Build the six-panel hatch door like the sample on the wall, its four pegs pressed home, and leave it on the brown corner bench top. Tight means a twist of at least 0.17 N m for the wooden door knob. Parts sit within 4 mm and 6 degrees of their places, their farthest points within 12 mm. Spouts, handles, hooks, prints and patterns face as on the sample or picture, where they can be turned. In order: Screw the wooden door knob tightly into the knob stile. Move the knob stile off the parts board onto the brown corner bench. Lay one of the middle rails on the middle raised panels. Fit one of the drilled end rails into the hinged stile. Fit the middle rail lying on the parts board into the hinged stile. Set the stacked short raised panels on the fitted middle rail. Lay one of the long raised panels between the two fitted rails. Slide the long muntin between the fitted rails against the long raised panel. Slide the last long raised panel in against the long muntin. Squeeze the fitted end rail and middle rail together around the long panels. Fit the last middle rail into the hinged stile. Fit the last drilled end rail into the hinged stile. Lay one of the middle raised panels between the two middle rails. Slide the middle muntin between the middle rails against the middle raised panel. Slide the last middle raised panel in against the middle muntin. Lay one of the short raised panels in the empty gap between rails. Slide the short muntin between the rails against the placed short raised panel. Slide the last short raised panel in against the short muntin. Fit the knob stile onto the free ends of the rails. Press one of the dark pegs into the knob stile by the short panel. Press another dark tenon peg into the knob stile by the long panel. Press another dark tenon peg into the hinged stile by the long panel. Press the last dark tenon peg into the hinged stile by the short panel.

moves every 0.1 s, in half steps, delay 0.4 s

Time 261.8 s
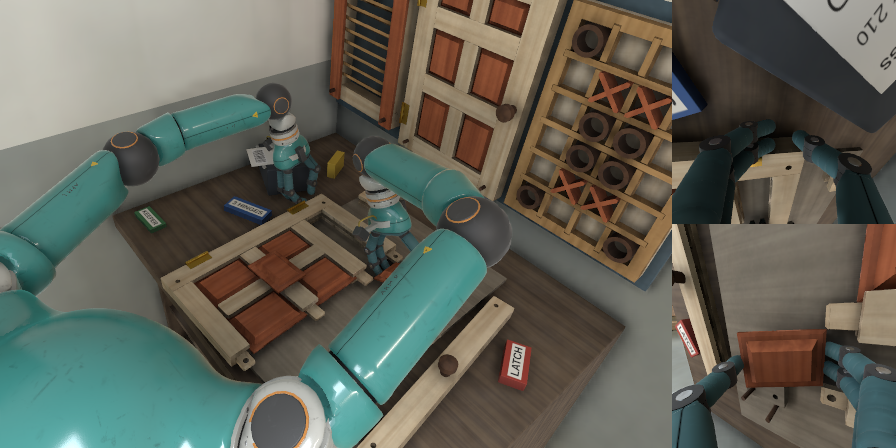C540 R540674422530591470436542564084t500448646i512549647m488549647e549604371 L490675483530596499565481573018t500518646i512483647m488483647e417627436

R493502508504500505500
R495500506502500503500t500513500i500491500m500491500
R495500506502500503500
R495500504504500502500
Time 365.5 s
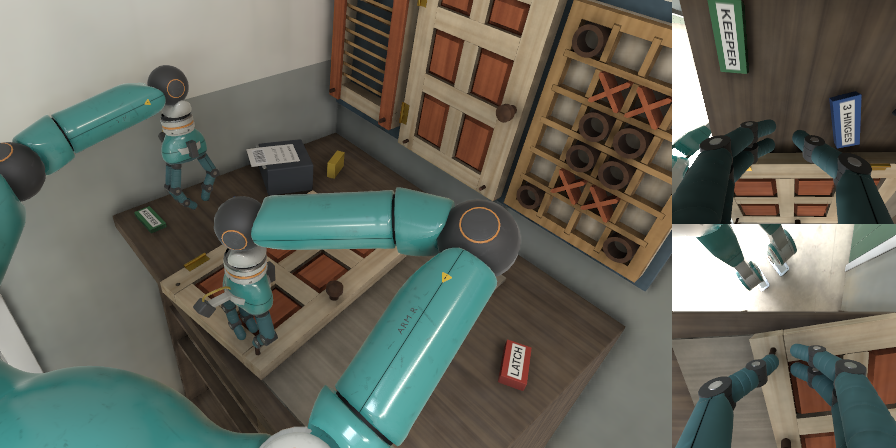C540 R474668377501600500432500573011t500486644i512515646m488514646e546597360 L435663460516598484571500571018t500518646i512483647m488483647e378621414

Rt500492504
Rt500491504
Rt500490505
Rt500489505
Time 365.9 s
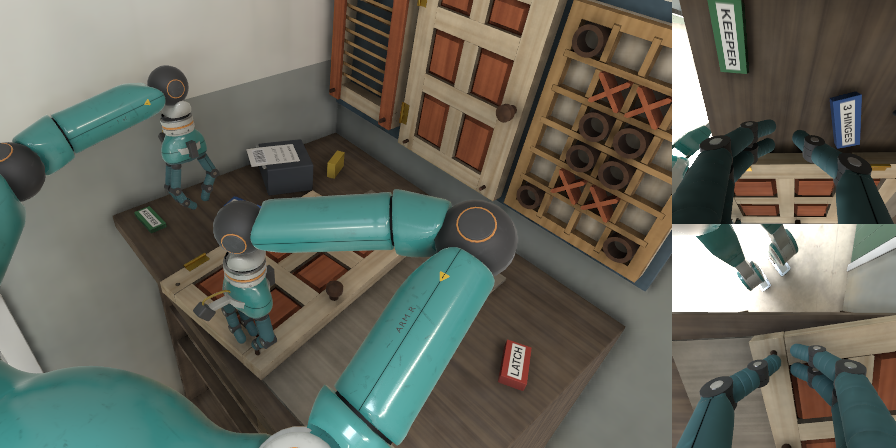C540 R474670376501600499432501573009t500488643i512515646m488514646e545597360 L435664460516598484571500571018t500518646i512483647m488483647e378621414

Rt500488505
Rt500488505
Rt500488505
Rt500488505
R503518498t500487505i500501500m500502500
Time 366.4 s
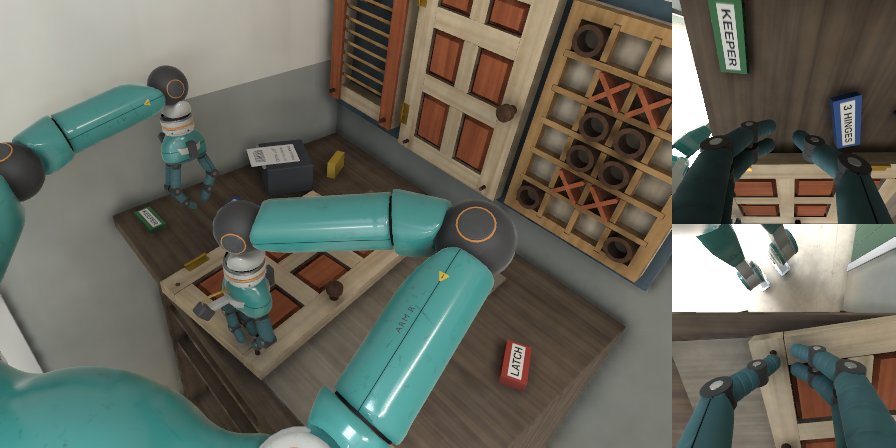C540 R474670377501600499432501573010t500487644i512515646m488514646e545597360 L435664460516597484571500571018t500518646i512483647m488483647e378621414

R502508499t500486505
R501494502t500486505
R509480506t500487504
R520468513t500500499
